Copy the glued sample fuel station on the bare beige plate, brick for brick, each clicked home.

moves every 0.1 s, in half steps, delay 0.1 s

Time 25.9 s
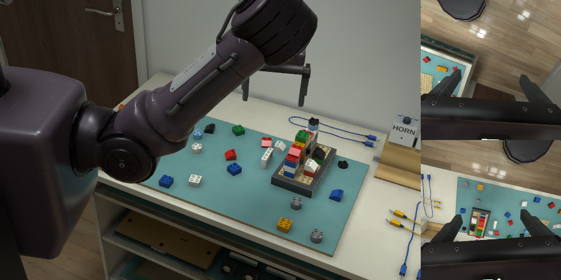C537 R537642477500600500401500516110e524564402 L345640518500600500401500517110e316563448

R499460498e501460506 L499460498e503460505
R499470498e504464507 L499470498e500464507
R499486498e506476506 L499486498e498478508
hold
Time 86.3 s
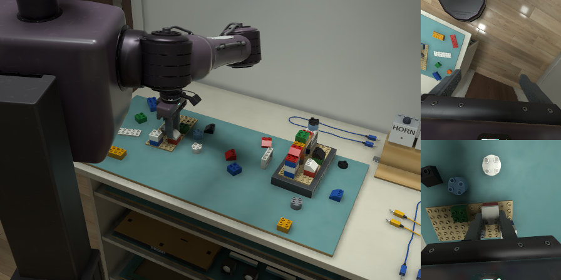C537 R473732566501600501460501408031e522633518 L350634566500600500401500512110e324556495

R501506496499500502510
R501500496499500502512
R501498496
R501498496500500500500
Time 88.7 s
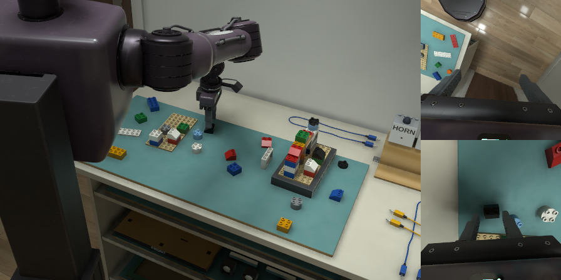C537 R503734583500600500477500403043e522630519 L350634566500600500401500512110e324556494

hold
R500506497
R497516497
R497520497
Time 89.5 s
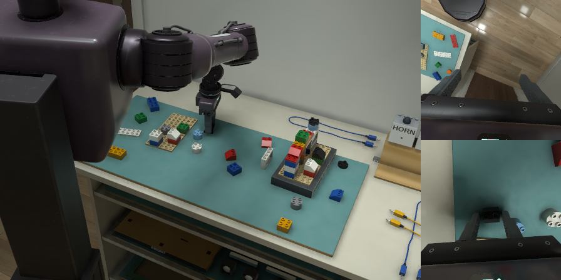C537 R502739583500600500476500403043e519633520 L350634566500600500401500512110e324556494

R501500496500500500460
hold
hold
R500498497500500500467
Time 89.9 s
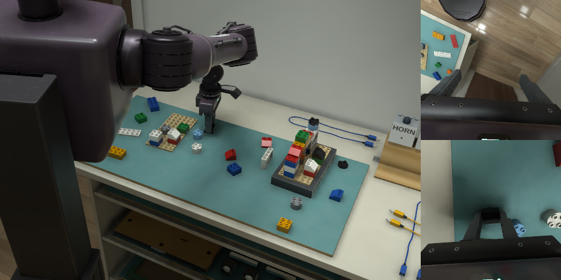C537 R502739583500600500476500403031e519633520 L350634566500600500401500512110e324556494

R500496497
R500480497
R500462497500498500500
R495456496500490500500
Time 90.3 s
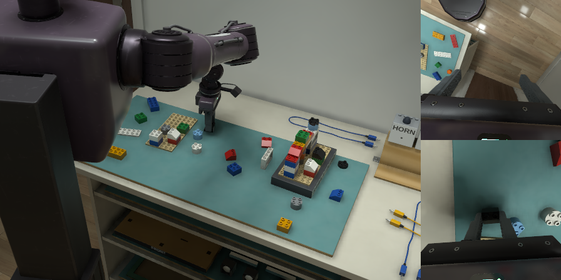C537 R502735583500600500477500403031e521631520 L350634566500600500401500512110e324556494

R488462495500482500500
R487472497500472500500
R490484497500462500500
R490490497500458500500
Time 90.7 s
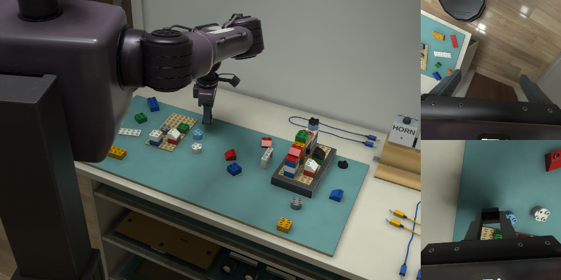C537 R500729583500600500498500400031e522627520 L350634566500600500401500512110e324556494

R490492497500458500500
R490490497502456501500
R490490497502454501500
R488492495500452500500e488482511
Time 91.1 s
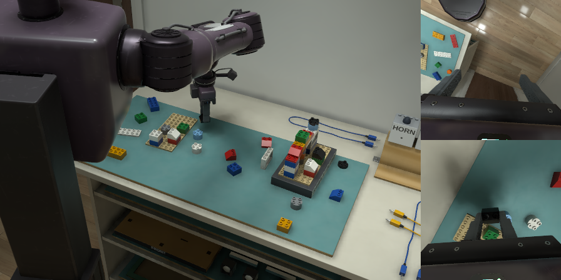C537 R498728583500600500531500405031e522624520 L350634566500600500401500512110e324556494

R488492495500450500500
R487490497500448500500
R487492497500446500500
R485494496500444500500
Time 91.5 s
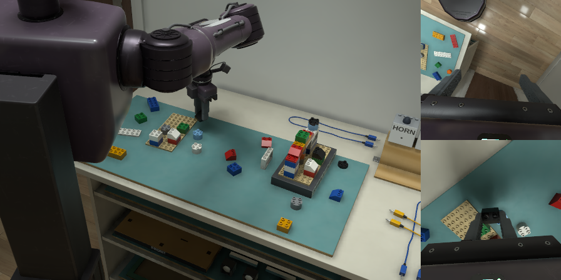C537 R495726582500600500562500421031e521621522 L350634566500600500401500512110e324556494

R485492496500442500500
R485492496500438500500
R485492496500438500500
R487494497500440500500
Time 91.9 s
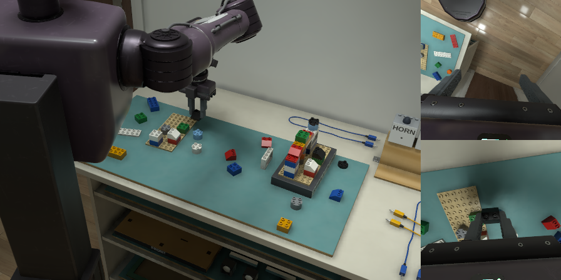C537 R491725582500600500593500462031e519617523 L350634566500600500401500512110e324556494

R487494497499442502500
R487494497499442502500
R488494495500444500500
R488496495500448500500
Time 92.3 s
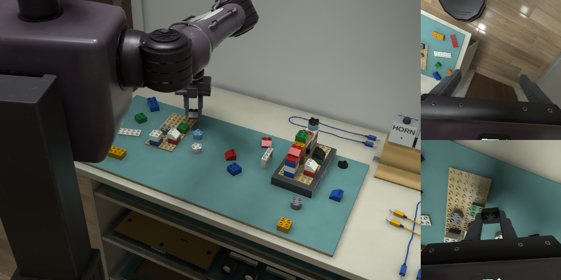C537 R488724582500600500600500505031e517614525 L350634566500600500401500512110e324556494

R487496497500450500500e486500507
R488496495500452500500e489502507
R491496495502454501500e495500503
R491496498502456501500e493502505
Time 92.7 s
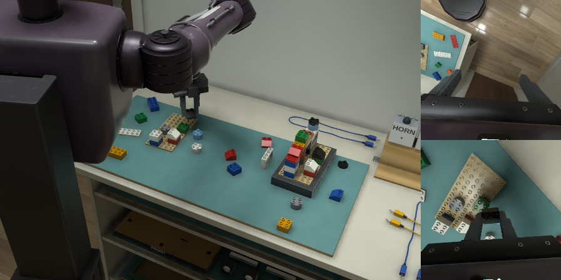C537 R486723581500600500591500542031e516613526 L350634566500600500401500512110e324556494

R493500496500458500500e489504507
R491498495500460500500
R490496497500460500500e489502507
R491498498500460500500e491510508
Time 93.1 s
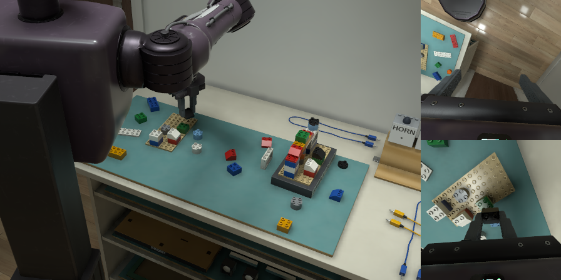C537 R483723581500600500573500568031e515612526 L350634566500600500401500512110e324556494

R493500496500462500500
R493500496500464500500
R491502498500464500500
R490506497500468500500e486510507
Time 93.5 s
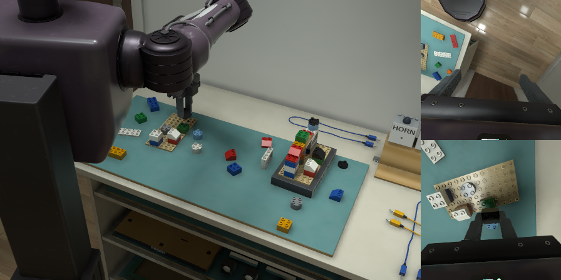C537 R481724581501600500551500586031e513612527 L350634566500600500401500512110e324556494

R488512495500474500500e489520504
R491524495500486500500e486526504
R498530496
R501520498502500501500
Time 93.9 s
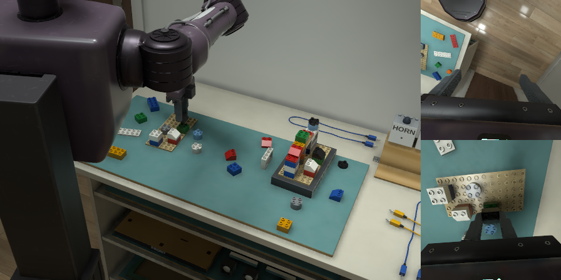C537 R479729581501600500540500592031e511616528 L350634566500600500401500512110e324556494

hold
hold
hold
hold
R503506497
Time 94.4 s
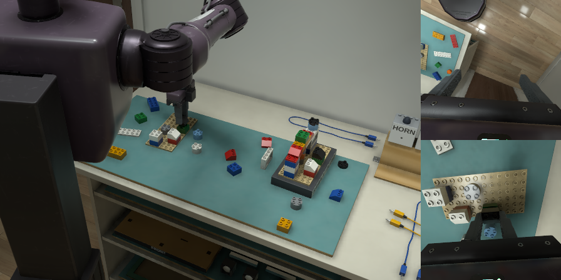C537 R479730581500600500540500592031e511617527 L350634566500600500401500512110e324556494

R505514497
R502512494
R500504494
R500500494
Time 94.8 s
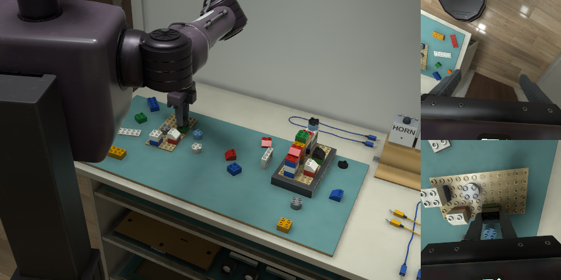C537 R480732581500600500540500592031e511618527 L350634566500600500401500512110e324556494

R504498495
R504498498
R502498501
R500500500
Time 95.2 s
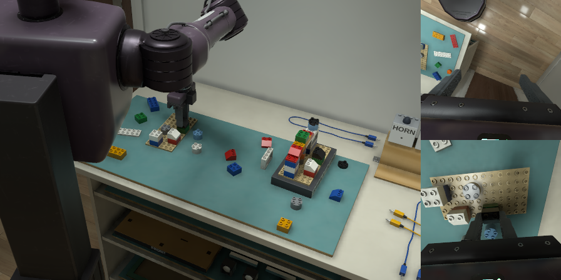C537 R480732581500600500540500592031e511618527 L350634566500600500401500512110e324556494

R501504496
R501510493
R501516493
R501518493
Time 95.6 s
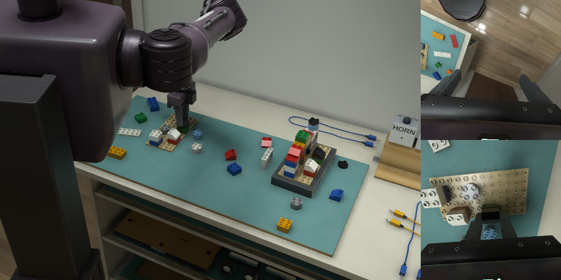C537 R480732581500600501540499591031e511618527 L350634566500600500401500512110e324556495

hold
R501518493498498499500
hold
R501516493
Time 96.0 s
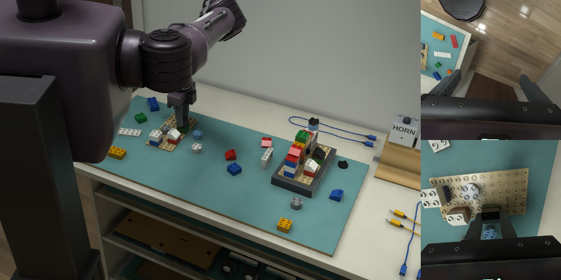C537 R480732581500600500540500592031e510619528 L350634566500600500401500512110e324556495

R501506493
R500496494
hold
R498500496
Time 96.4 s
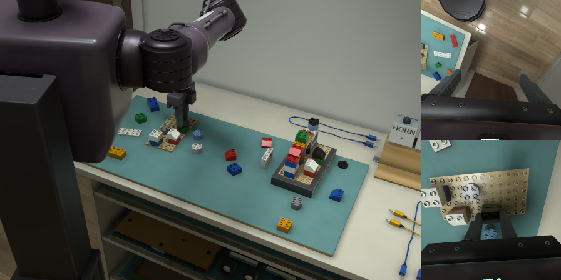C537 R480732581500600500540500592031e511618528 L350634567500600500401500512110e324556495

R501500493
R504500493
R505500497
R503500503
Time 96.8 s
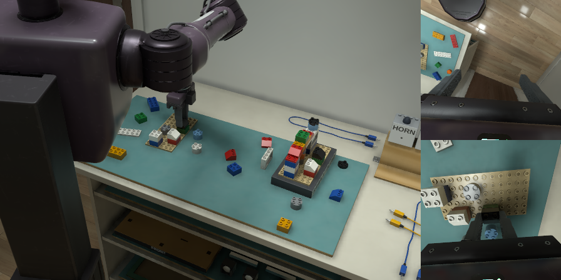C537 R480732580500600500540500592031e511618527 L350634566500600500401500512110e324556494

R500498500
R497498495
R500500494
R503504497
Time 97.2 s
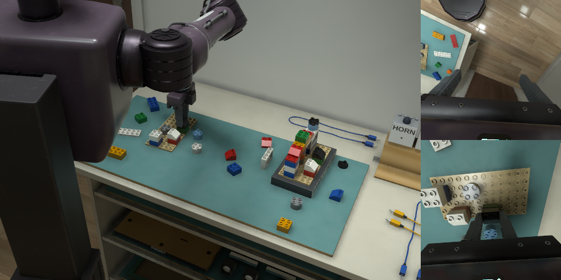C537 R479732580500600500540500592031e511618527 L350634566500600500401500512110e324556494

R505508497
R504512495
R504516495
R504518495
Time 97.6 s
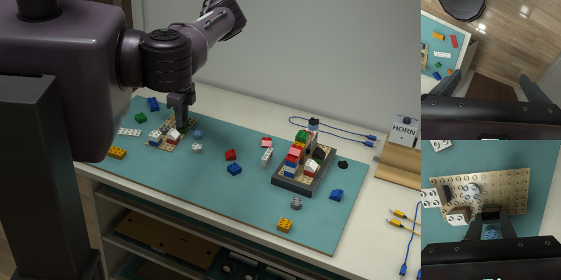C537 R479733580500600500540499592031e510619527 L350634566500600500401500512110e324556495

hold
hold
hold
R505506497500500500510
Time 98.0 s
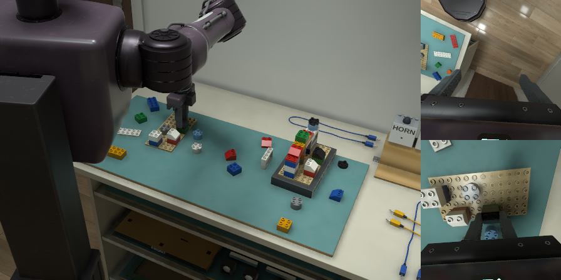C537 R479733580500600500540500592031e510619527 L350634566500600500401500512110e324556495

R504500498500500500512
R503498497
R503498497
hold
